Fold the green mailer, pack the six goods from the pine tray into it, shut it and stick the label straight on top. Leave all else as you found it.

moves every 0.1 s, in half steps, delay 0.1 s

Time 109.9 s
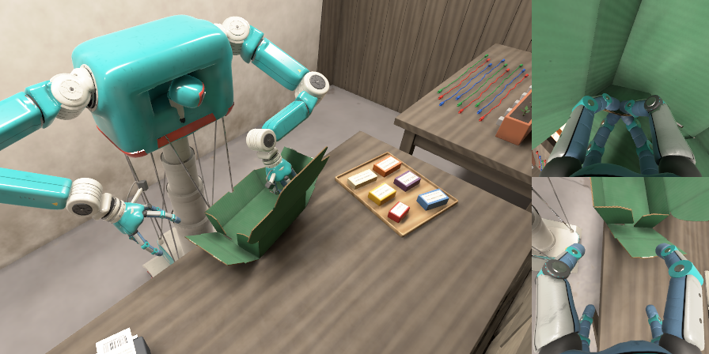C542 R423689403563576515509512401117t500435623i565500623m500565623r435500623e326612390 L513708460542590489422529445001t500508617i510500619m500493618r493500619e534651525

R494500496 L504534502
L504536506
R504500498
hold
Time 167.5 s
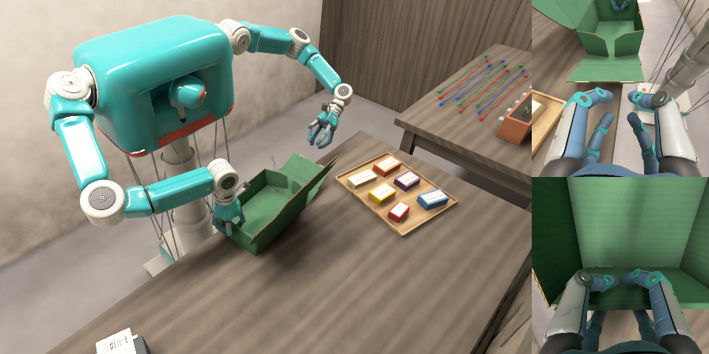C542 R468712426501600500510500401011t500488618i513500620m500512619r488500619e402652395 L538705518446552434422439515032t500523623i522500623m500477623r477500623e524643603

L490572492
L494532496
L498504498500500498500
hold
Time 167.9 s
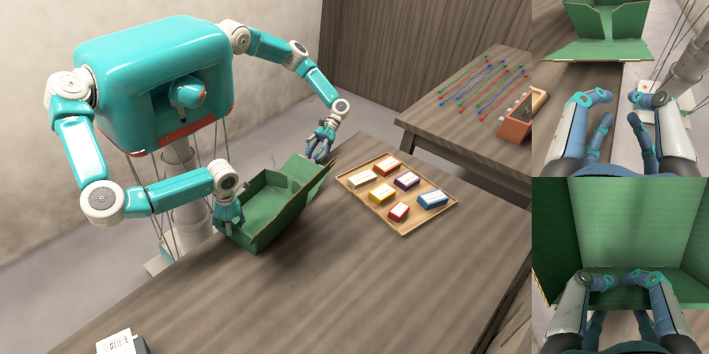C542 R468712426501600500510500401011t500488618i513500620m500512619r488500619e402652395 L537717516446552434422439516032t500523623i522500623m500477623r477500623e523653598

hold
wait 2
R498498504
hold
hold
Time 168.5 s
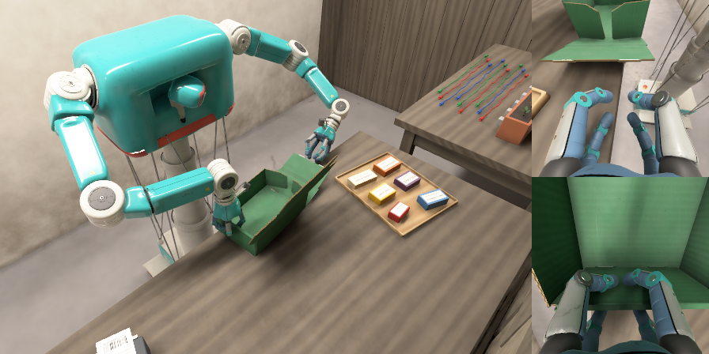C542 R468712426501600500510500401011t500488618i513500620m500512619r488500619e402652395 L537717516446553434422439516032t500523623i522500623m500477623r477500623e523653599

hold
L490498480500502500500t500498499i497500499m500503499r503500499
L480498460t500490496i486500494m500514494r514500494
L475498450500502500500t500496500i497500500m500503500r503500500
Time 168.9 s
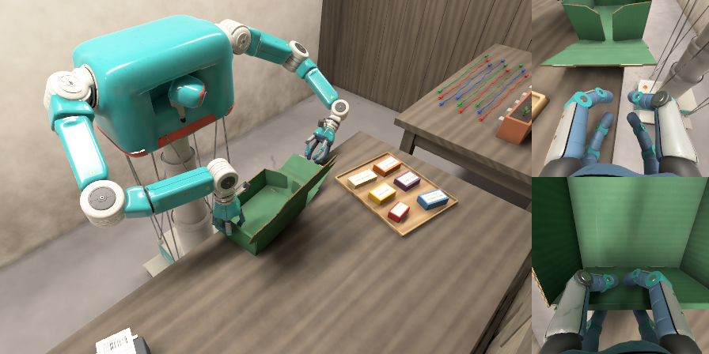C542 R468712427501600500510500401011t500488618i513500620m500512619r488500619e402652395 L535717513445553435422439516030t500522623i521500623m500479623r479500622e523653598

L473498454t500491497i488500495m500513495r512500495
L472496462t500503502i505500503m500496503r496500503
L476490474t500501500i500500501m500500501r500500501
L482486484t500504501i504500502m500496502r496500502
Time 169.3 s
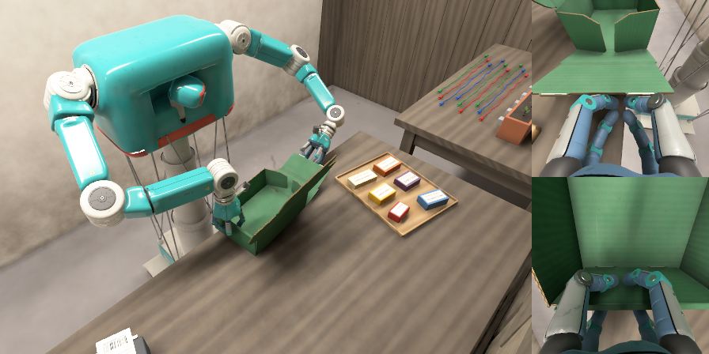C542 R467712427501600500510500401011t500488618i513500620m500512619r488500619e402652395 L530717505445553435422439517013t500515621i512500620m500488620r487500620e524656594

L486484494t500504501i505500501m500494501r495500501
L490482496502500498500t500507501i509500501m500491501r491500501
L490480496t500506501r493500501e508482504
L488480496t500509501i508500501m500492501r492500501
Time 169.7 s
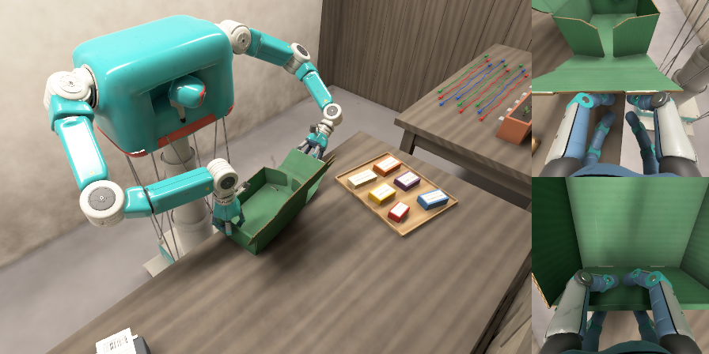C542 R467712427501600500510500401011t500488618i513500619m500512619r488500619e402652395 L527714503445553435422440516026t500520622i519500622m500481622r481500622e524655595

L490482496502500500500t500507501
L490482496t500506500i507500500m500494500r494500500
L490480496t500504500
L490480496500500498500t500506500i506500500m500495500r494500500
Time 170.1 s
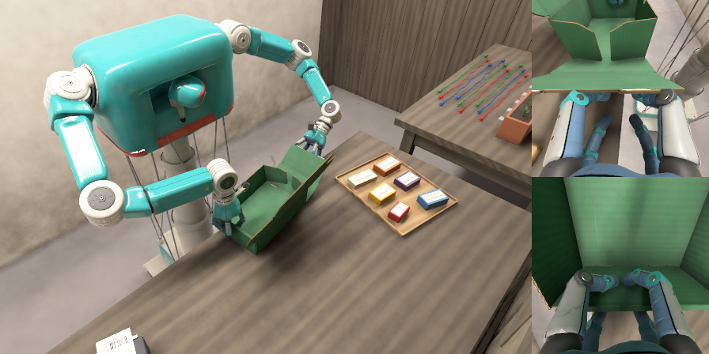C542 R467712427501600500510500401011t500488618i513500619m500512620r488500619e401652395 L525710501445554436422440516044t500529623i528500623m500472623r473500623e526652596

L490482496i505500500m500495500
L486482492t500507499i507500500m500495500r494500500
L484484490498500502500t500506499i507500500m500495500
L480488484496500504500t500506499i509500500m500495500r495500500
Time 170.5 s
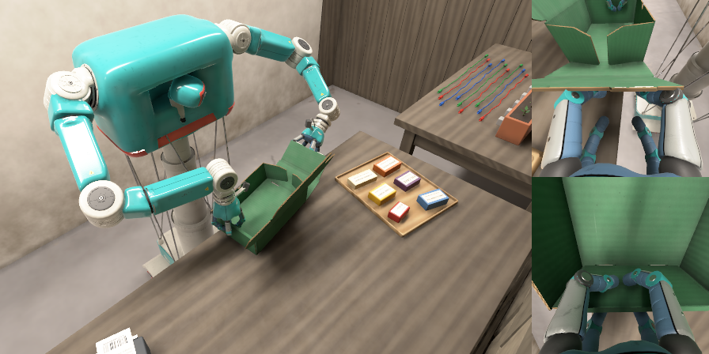C542 R467712427501600500510500401010t500488618i514500619m500512620r488500619e401652395 L523706500446555436421440516054t500535623i533500623m500468623r468500623e526649597

L476490480494500506500t500503500i510500500m500494500r494500500
L476490480492502506500i510500500m500495500
L476490480492502506500t500503501i511500500m500494500r494500500
L474488478492500506500i509500500
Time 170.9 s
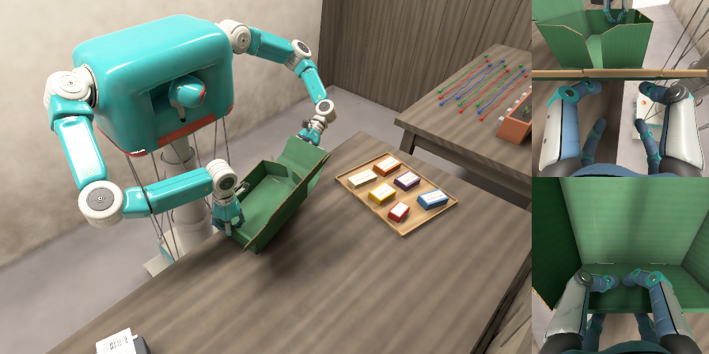C542 R467712426502600501510501400011t500488618i513500619m500513620r488500619e401652395 L519704497444550434424438518065t500540623i541500623m500462623r462500623e525652596

L472490478492500506500t500504500i509500499m500495500r495500500
L472492478492502506500t500503500i508500499m500496500r496500500
Ri465500468m500464464r534500466 L472494476492502506500t500504500i508500500m500495500r495500500
L472494474492500506500t500504500i507500500m500495500r495500500
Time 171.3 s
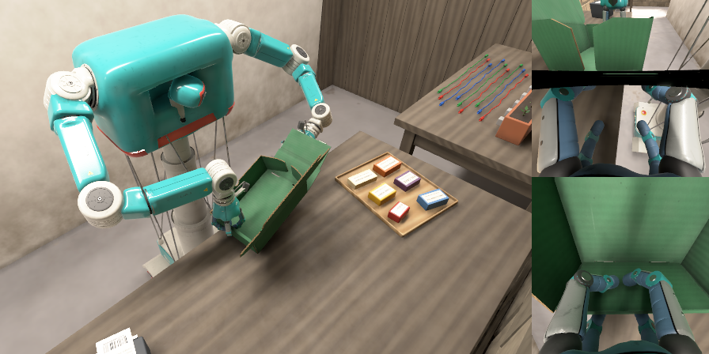C542 R467712427502600502510501400011t500489618i513500619m500513621r487500620e401652395 L513703491441542431427435523075t500545623i549500622m500456623r456500623e524656594

L468494472492500506500t500504500i507500500m500495500r495500500
L464496470492502504500t500504500i508500500m500496500r496500500
L462498470494504502500m500497500r497500500
L468502474t500504500
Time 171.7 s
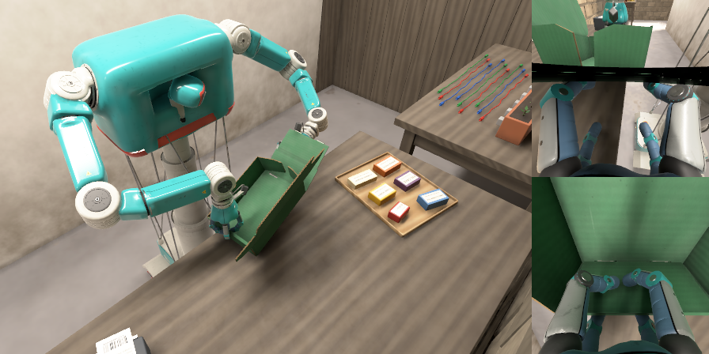C542 R466713424501600500509500400011t500489617i513500618m500514621r486500621e399652394 L509701487440533427431433526083t500547623i550500623m500451623r451500623e521661593

L474504480502504498500t500505500
hold
Lt500506500
L480506484t500502500i503500501m500501500r501500500
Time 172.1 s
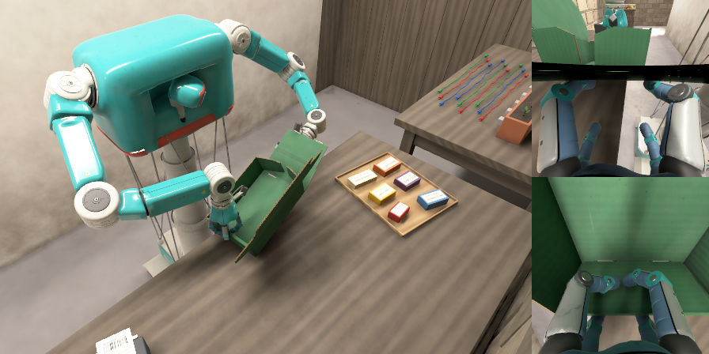C542 R466713423501600500509499400011t500490617i513500618m500514621r486500621e399652394 L508701487440530426432433528084t500548623i550500623m500450623r450500623e520663592

L492506496510504492500i502500501m500502500r502500500
L504508510514504490500t500499500i498500500m500504500r504500500
L514506518514504490500t500494500i491500500m500509500r509500500
L520504522514504490500t500481497i472500495m500527495r527500495
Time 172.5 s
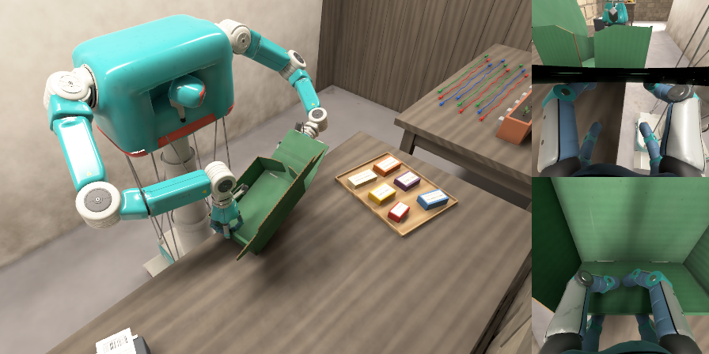C542 R467712425501600501510501400011t500489617i513500618m500514621r486500621e400652394 L510702489440535428430433526081t500547623i548500623m500452623r452500623e520661593

L526506526514504488500t500467490i456500483m500544484r544500484
L532508532514502486500t500468488i459500480m500542480r543500480
Rt500519485m500464465r534500467 L534508536514502486500t500513503i519500505m500484504r484500504
R498498500 L534510536516500488500t500522509i526500512m500476511r476500511
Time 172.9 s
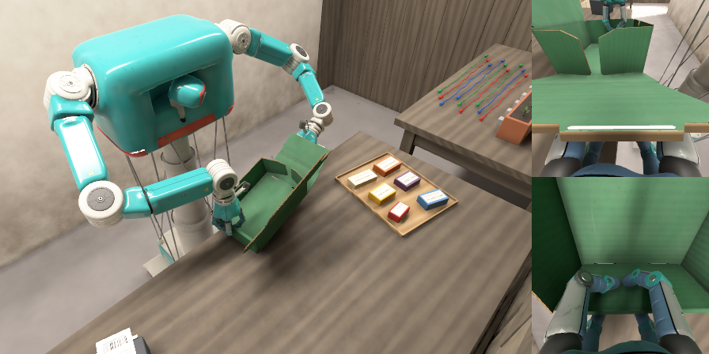C542 R468712427502600502510501401010t500489617i513500619m500513620r487500620e401652395 L515704494442544432426436521014t500517615i509500611m500490612r490500612e523655595

L532512534514500490500t500532509i530500511m500471511r470500511e516466508
Rt500520485m500465466r534500469 L530514532512500490500t500515503i509500502m500490503r490500503e512472506
L528516528510500490500t500510501i504500501m500495501r495500501
L524522524508500494500t500501499i499500500m500501500r500500501
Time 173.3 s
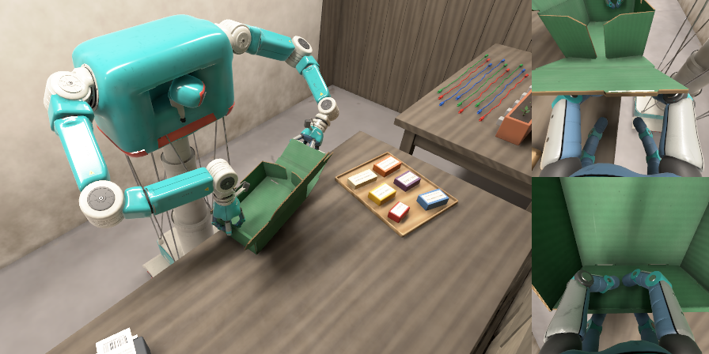C542 R468712427501600501510501401010t500489617i513500619m500513620r487500619e401652395 L523707501446556437421441516067t500545625i536500623m500465623r465500623e526649597

Rr534500468 L522524522506500496500t500493499m500501500r501500500
L520522520504500496500t500491499i499500500r501500500
L510514512504500496500t500493499i499500500
L502504504t500493498i487500497m500513497r513500497
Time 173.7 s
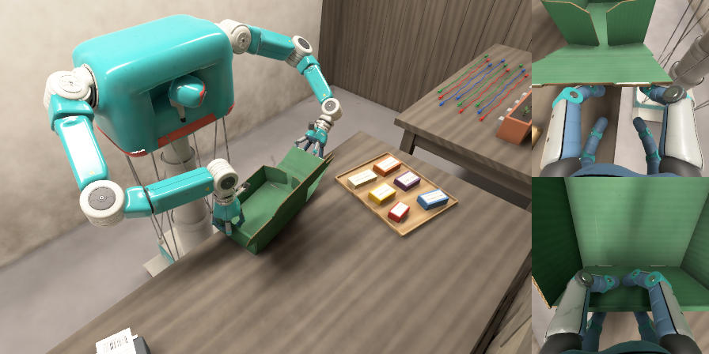C542 R467712427501600500510500401010t500489618i513500619m500513620r487500620e402651395 L528713507448561440418443513062t500540624i535500623m500465623r465500623e526649598

Lt500496500i501500500m500500499r500500499
Li502500500m500498500r498500500
R500498502500500500500 Li506500501
R500498502494500504500
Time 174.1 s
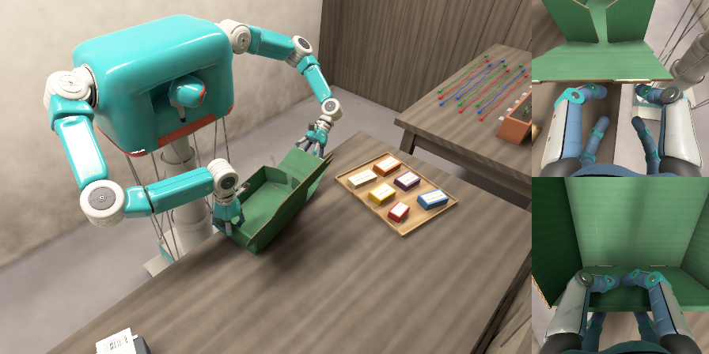C542 R467712427500600500510500401010t500489618i513500619m500513620r487500620e402651395 L528714507449562440418444512055t500535623i533500623m500467623r467500623e526648597

R500498502490500510500
R500498502488500512500
R500498502488500510500
R500500500492500506500
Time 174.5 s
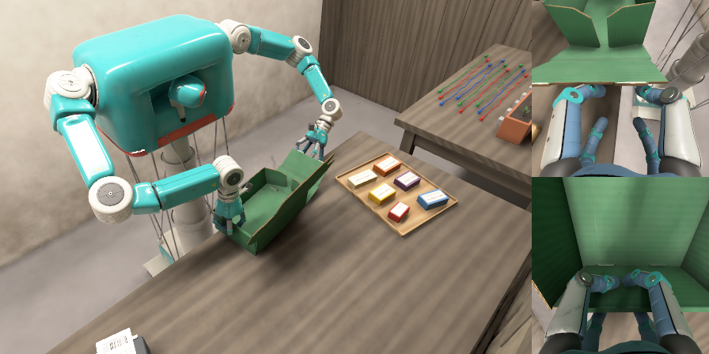C542 R468712427495600494511494401010t500489618i513500619m500513620r487500620e406651397 L528714507449562440418444512056t500535624i534500623m500465623r465500623e526648597

R500504502 Li501500500
R500506500498500502500
R498508500 Li502500500
hold
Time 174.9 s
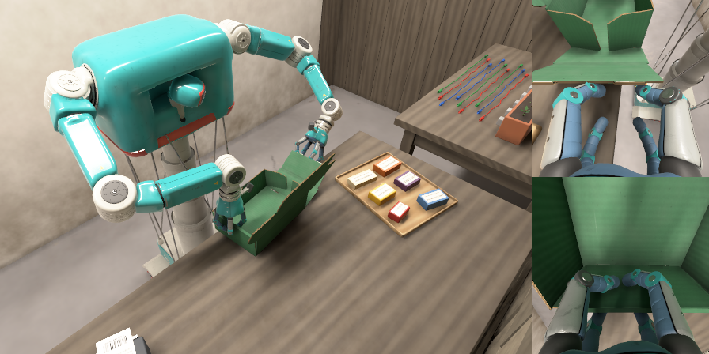C542 R468712427492599490511491401010t500489618i513500619m500513620r487500620e408650398 L528713507449562440418444512057t500535624i534500623m500465623r465500623e526648597

R498508500
Li502500501
hold
L498496498t500502500i505500501m500497500r497500500
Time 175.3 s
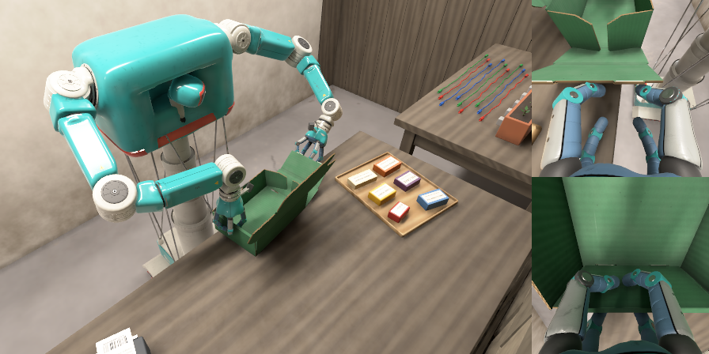C542 R468712427493599490511490401010t500489618i513500619m500513620r487500620e408650398 L528714507449562440418444512057t500535624i535500623m500465623r465500623e526648597

R498512500 L490486490496500504500
R498514500 L480474482490500508500t500503500i506500500m500496500r496500500
L474470476488502510500t500503499i507500499m500497500
L474472474490502508500t500503499i507500499m500497500r497500500
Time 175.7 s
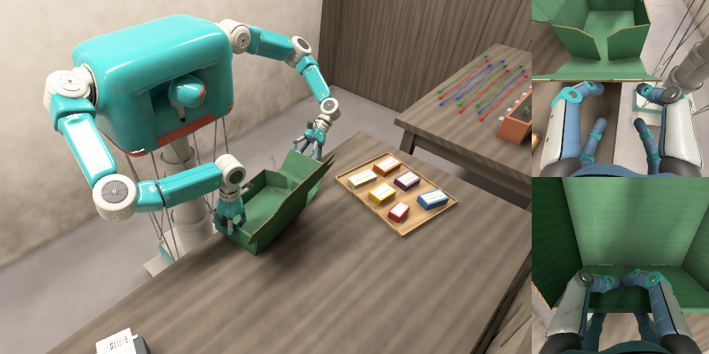C542 R468712427493599489511490401010t500489617i513500619m500513620r487500620e408650398 L525710504447557437420441515062t500538624i538500624m500462623r462500623e526649598

L472476472492500508500t500504499i507500499m500496500r496500500
L470482470492500508500t500504500i508500500m500496500r495500500
L468486470492500506500t500505500i509500500m500495500r495500500
L468486470492500506500t500505501i509500500m500496500r496500500
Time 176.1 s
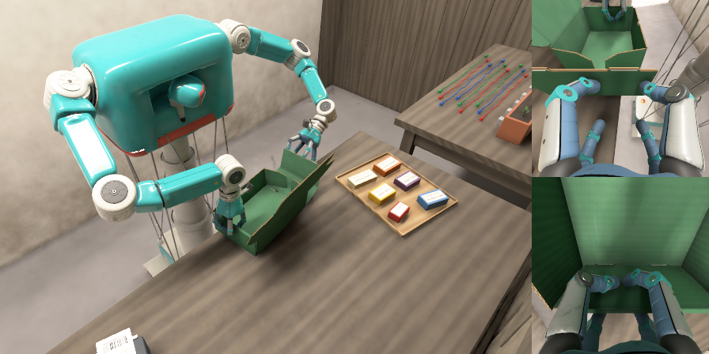C542 R468712427493599490511490401010t500489617i513500619m500513620r487500620e408650398 L519705498443549434424438519070t500542623i543500623m500458623r458500623e525652597

L468486468492500508500t500505500i510500500m500495500r496500500
L470488468492500508500t500504500i509500500m500496500r496500500
L468490468490500506500t500503500i508500500m500496500r496500500
L468494468490500506500t500504500i507500500m500495500r495500500
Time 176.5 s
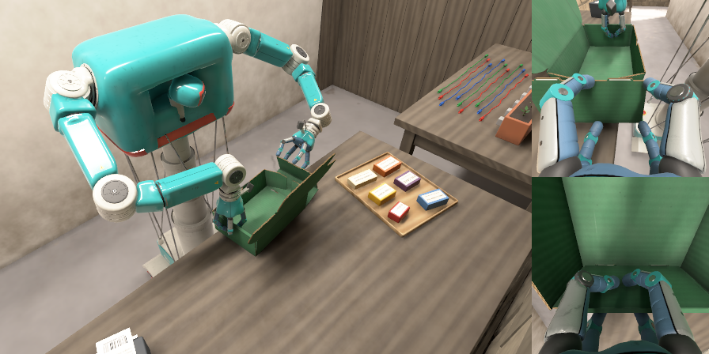C542 R468712427493599489511490401010t500489617i513500619m500513620r487500620e408650398 L512702492441542431427435523080t500547623i552500623m500454623r454500623e524656595

L468498466492500508500i499500500
L466498466492500508500i496500500m500497500
L478500478494500506500i495500500r497500501
Lm500497501
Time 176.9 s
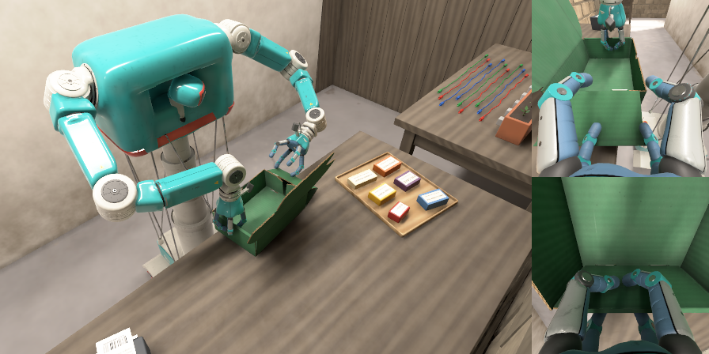C542 R468712427493599489511490401010t500489617i513500619m500513620r487500620e408650398 L507701486440536429430434526086t500550623i554500623m500451622r451500622e522660592

Lm500496501
L498502498r499500500
hold
Lm500496501r501500500
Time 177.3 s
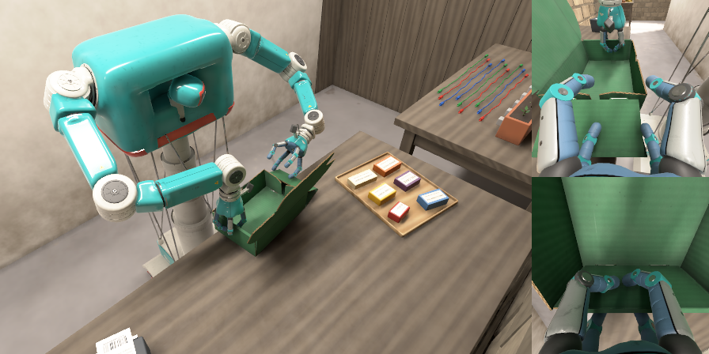C542 R468712427492599489511490401010t500489617i513500619m500513620r487500620e408650398 L505701485439534428431433527087t500551623i551500623m500451623r449500623e521662591

Lt500497500i496500500m500500501r503500500
L498498494t500494500i490500500m500509500r509500500
L494492488t500485499i478500498m500522497r521500498
L494490484t500474495i463500491m500538489r537500491
L498490484t500474493i463500487m500537486r540500487
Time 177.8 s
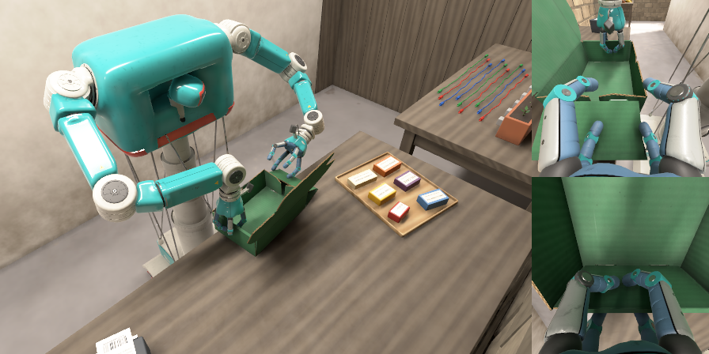C542 R468712427493599489511490401010t500489617i513500619m500513620r487500620e408650398 L504700484439534428431433527072t500544623i542500623m500459623r454500623e522662590

L498490484t500507501i511500502m500487502r494500501
L500490484t500512504i519500506m500479507r485500504
L500488486t500516504i525500507m500474508r475500505
L498486492i512500502m500484503r487500501
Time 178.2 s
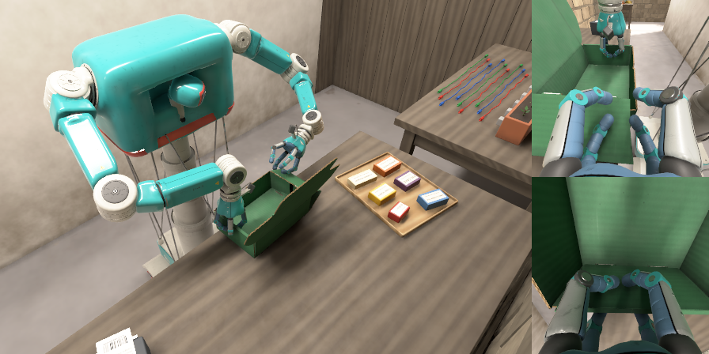C542 R468712427492599489508490401011t500489617i512500619m500513620r488500619e408650398 L503698481439534428431433527048t500535622i529500621m500473620r468500622e523662588

L502482498m500485502r496500500
L506476504m500487501r502500499
L510476510r503500500
L514478516m500494500
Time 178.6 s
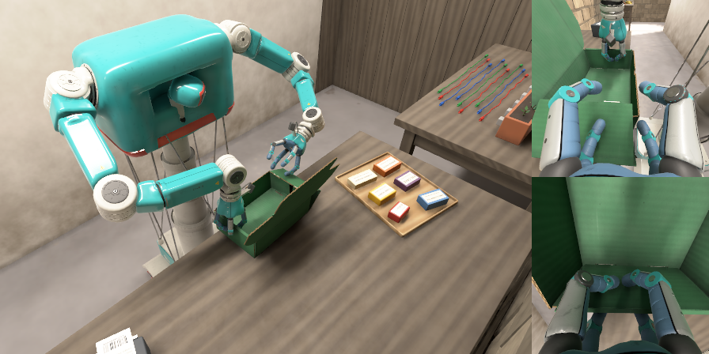C542 R468712427492599489509490401011t500489617i512500619m500513620r488500619e408650398 L504694480439534428431433527069t500541623i540500623m500458623r457500623e524660588

L518484522
L520488524m500499500
L522490524m500501500
L522492526t500503500i503500500m500501500r497500500
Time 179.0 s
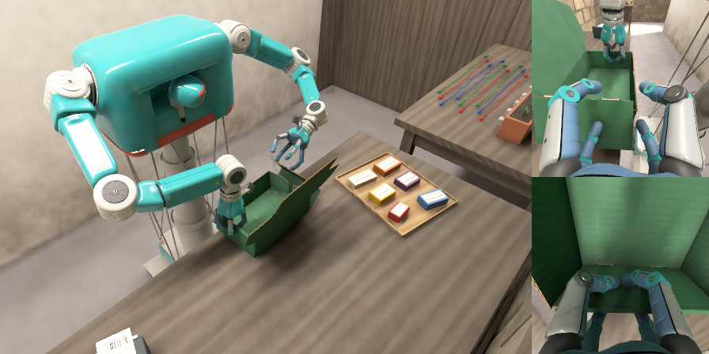C542 R468712427493599489509490401011t500489617i512500619m500513620r488500619e408650398 L507691484439534428431433527074t500541623i540500623m500453623r459500623e524657592

L522498528m500502500e500484518
L520502528t500505500i505500500m500499500r495500500
L520502528i504500500m500499500
L518502526m500499500
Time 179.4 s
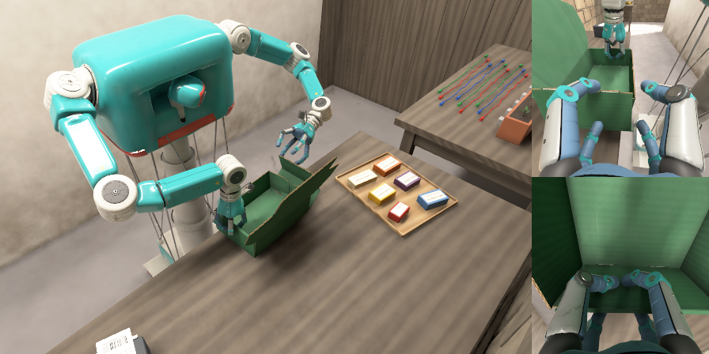C542 R468712427493599489509490401011t500489617i512500619m500513620r488500619e408651398 L512691491439534428431433527076t500544623i543500623m500454623r457500623e524654596

L510502518
hold
hold
hold
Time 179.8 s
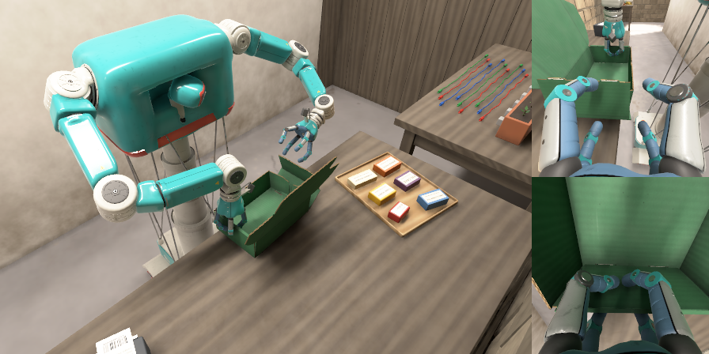C542 R468712427493599489509490401011t500489617i512500619m500513620r488500619e408651398 L515691494439534428431433527079t500546623i546500623m500454623r454500623e523653598

hold
hold
L500498498
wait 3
L514524492494504506500i501500500r499500500
L526548484488506510500
L524554478486506512500
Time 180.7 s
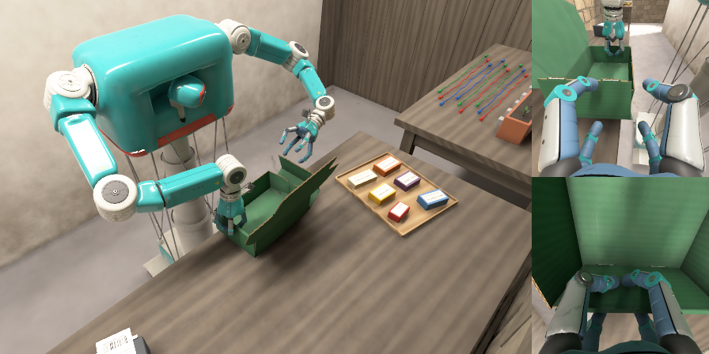C542 R468712427493599489509490401011t500489617i512500619m500513620r488500619e408651398 L516694494438532429432432529079t500546623i546500623m500454623r454500623e523656596

L512550478486506512500
L494540476486504512500
L482528474488500510500
L478514476494500506500
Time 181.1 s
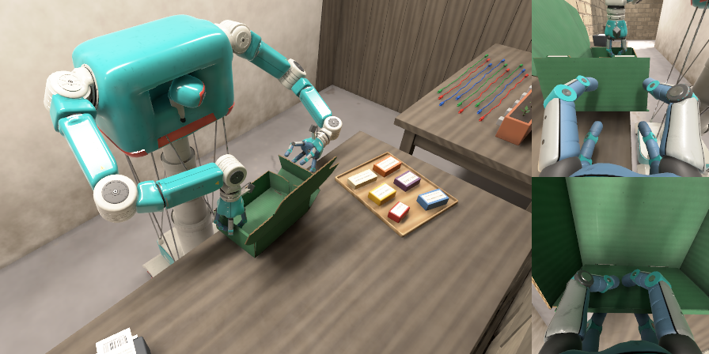C542 R468712427493599489509490401011t500489617i512500619m500513620r488500619e408651398 L518704489432517429441430540079t500546623i546500623m500454623r454500623e520668585

L478502478498500502500
L482494480506500494500
L484490484514500488500
L486486486518500484500
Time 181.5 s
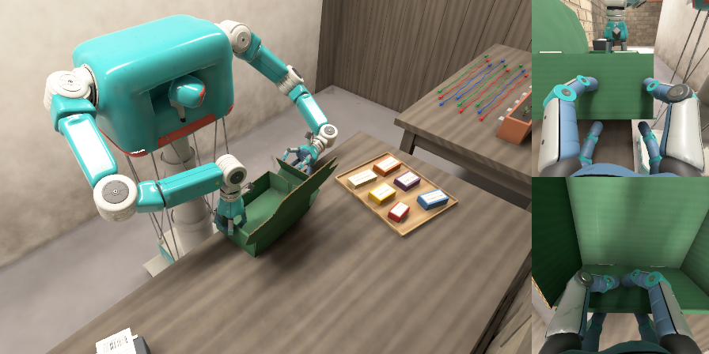C542 R468712427493599489509490401011t500489617i512500619m500513620r488500619e408651398 L514706484432515428441430541079t500546623i547500623m500454623r454500623e518671582

L486486486520500482500
L486488484520500480500
L486490484522500480500
L486490484522500482500
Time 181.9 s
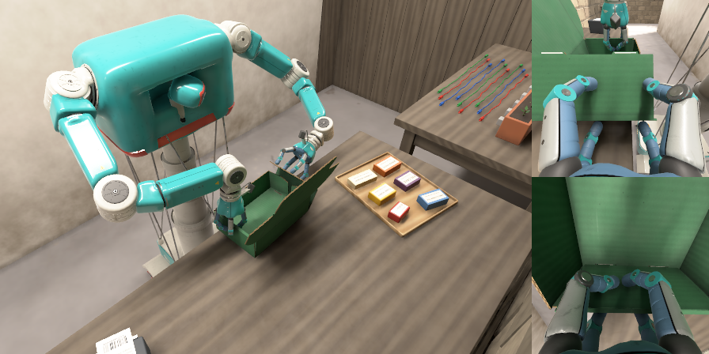C542 R468712427493599489509490401011t500489617i512500619m500513620r488500619e408651398 L511704480435534432432433531079t500546623i547500623m500454623r454500623e524664583

L486492484520500482500
L486494486520500480500
L486494486520500480500i499500500
L484494484520500482500
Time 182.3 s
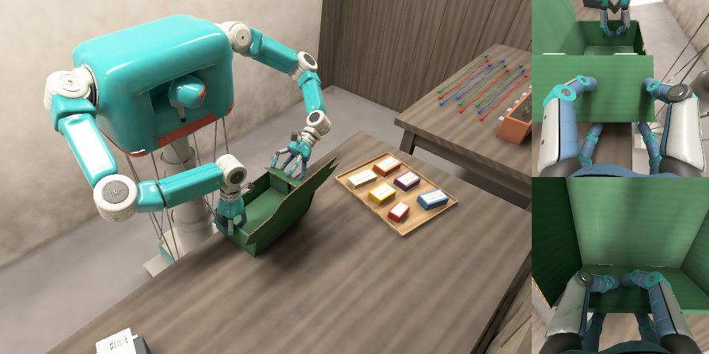C542 R468712427493599489509490401011t500489617i512500619m500513620r488500619e408651398 L508703477442554439423440521079t500546623i547500623m500454623r454500623e531656580

L484496484520500482500
L486498486520500482500i499500500
L488500488520502482500
L490502490522502482500
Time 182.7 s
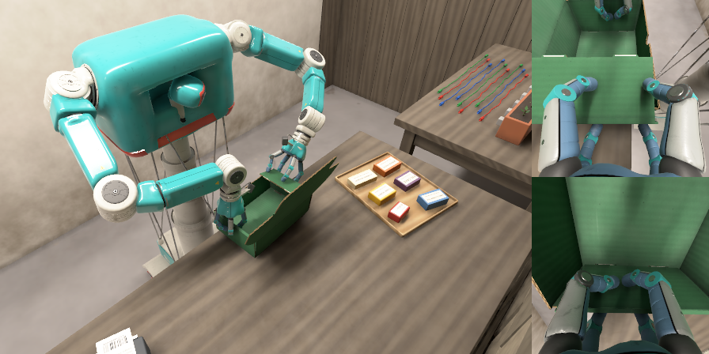C542 R468712427493599489509490401011t500489617i512500619m500513620r488500619e408651398 L505703474451570448415450512079t500546623i547500623m500454623r454500623e537651573

L492506492522500482500i499500500
L492508494520500482500
L492508496520500480500i499500500m500501500r501500500
L494506496522500480500t500494500i491500500m500508500r508500500
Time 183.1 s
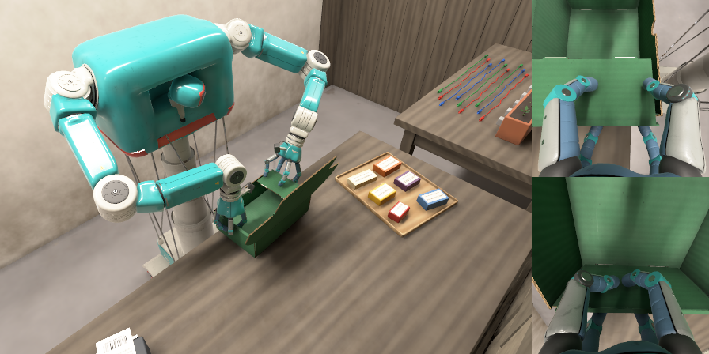C542 R468712427493599489509490401011t500489617i512500619m500513620r488500619e408651398 L504705473462584460408461506079t500546623i546500623m500454623r454500623e540649564

L498504494522500482500t500487498i481500497m500519497r519500497
L498504496520500482500t500476495i466500491m500533491r533500491
L498506498520500482500t500501500i499500500m500499500r498500500
L496502496512500490500t500509502m500493501r492500501
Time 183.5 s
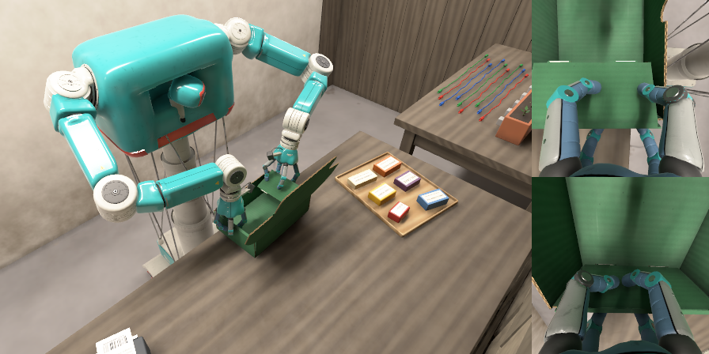C542 R468712427493599489509490401011t500489617i512500619m500513620r488500619e408651398 L504706472476593474403475500056t500534621i537500622m500464622r465500622e541648555

Lt500513503i516500504m500484503r483500503
Lt500505501i511500502m500491501r491500501
Li507500501m500497500r498500500
Li504500500m500501500
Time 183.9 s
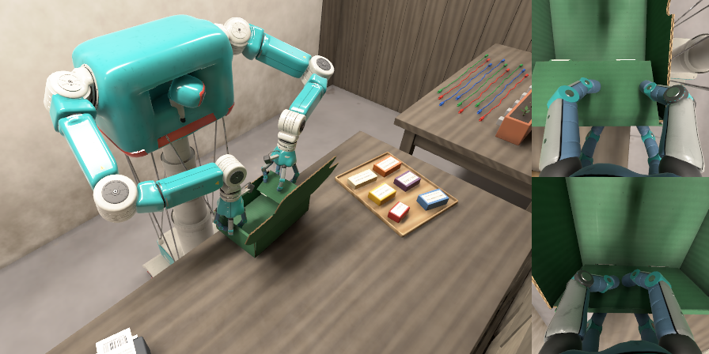C542 R468712427493599489510490401011t500489617i512500619m500513620r488500619e408651398 L503707472480596479402479499071t500542623i544500624m500457624r457500623e541648551

Li501500500
L500500500502500498500t500498500i498500499m500504500r504500500
L500502500510500492500i496500499
L500504498518500484500t500495500i492500500m500505500r505500500
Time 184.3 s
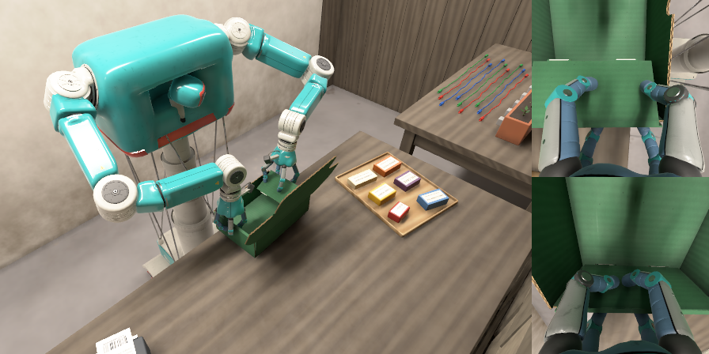C542 R468712427493599489510490401011t500489617i512500619m500513620r488500619e408651398 L503707472480596479402480499071t500542623i546500624m500458623r457500623e541648551

L500506496520500480500i495500500r504500500
L500506498520500480500t500495500i492500500m500505500r505500500
L500508500520500484500t500495500i495500500r505500500
L502508500518500488500t500494500i491500500m500506500r505500500
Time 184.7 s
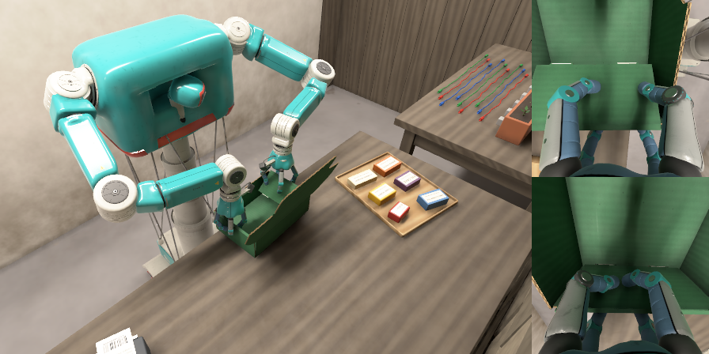C542 R468712427493599489510490401011t500489617i512500619m500513620r488500619e408651398 L504708472493599492400493497063t500539623i542500623m500463624r463500623e541648541

L506510500512500496500t500494500i495500500r505500500
L506510502t500499500i491500500m500506500r505500500
L506510504504500504500t500493498i490500498m500509498r509500498
L506508504504500504500
